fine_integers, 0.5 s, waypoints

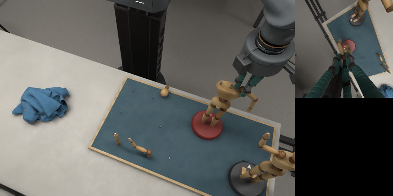R 373 523 340, -8 8 -99, 96 27 -6, 19. Base. Camera 800 379 891, -46 -17 -87, -36 93 1
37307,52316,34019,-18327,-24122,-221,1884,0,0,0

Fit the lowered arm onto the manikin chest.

37333,52304,33820,-18326,-24124,-197,3412,3,-2,-1
